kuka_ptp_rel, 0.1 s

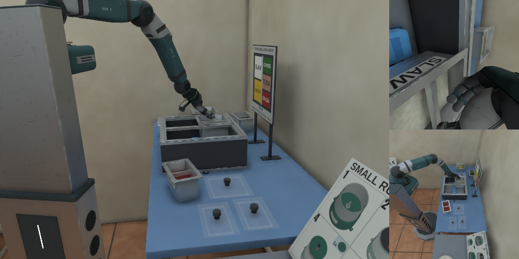R joints 36 84 70 -23 -75, 602 -435 946, 6 -77 -64, 93 27 -24, 30, tips 15 25 124, 23 73 125, 6 68 125. Torso joints 935. Base. Camera -814 -590 1326, 94 16 -30, 16 -99 -4

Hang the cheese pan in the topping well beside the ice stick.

PTP_REL {A1 0.01, A2 -2.97, A3 2.68, A4 0.29, A5 -0.01}
GRIP(30.0)
